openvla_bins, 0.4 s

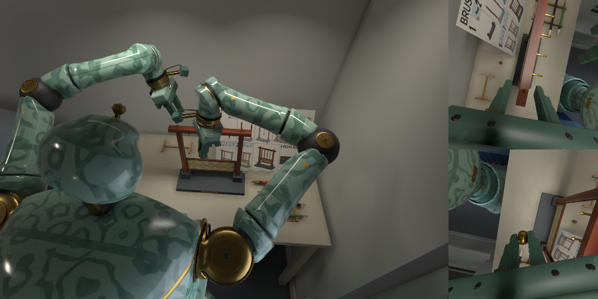R -70 8 743, -18 71 69, -35 -70 62, 17. L -155 -122 805, 33 64 69, -6 75 -66, 40. Base. Camera 893, 2 -67 -74

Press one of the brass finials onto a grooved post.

188 84 127 136 133 112 1 128 128 128 128 128 128 93 128 128 128
